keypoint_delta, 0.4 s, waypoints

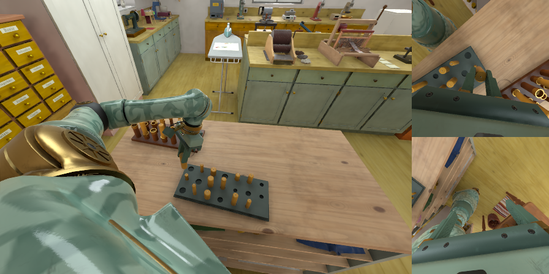R 444 245 -117, -1 100 1, 70 1 -71, 110. L -84 460 371, -27 95 -16, -51 0 86, 22. Base. Camera 613, 0 70 72, 100 0 0

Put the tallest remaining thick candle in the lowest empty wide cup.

R500500500 L514488656514501481491501520 B500500500
